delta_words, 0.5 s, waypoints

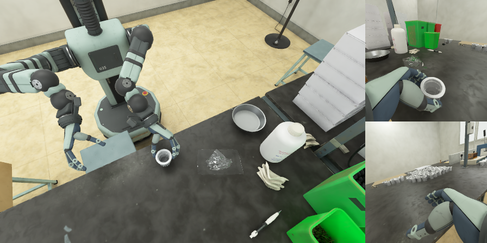R -271 533 207, 78 50 -37, -43 1 -90, 76, tips 13 -5 104, 17 84 105, 3 84 105, -11 84 102. L -59 608 240, -4 65 -76, -100 0 5, 56, tips 13 -8 106, 18 -74 106, 4 -79 105, -11 -81 102. Camera 1428, 1 85 53, 100 -1 0

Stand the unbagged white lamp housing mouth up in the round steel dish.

R right 0 open 1t500500500i500499500m500500500r500500500 L down 1 near 1 open 2t500502499i500500500m500505500r500506500
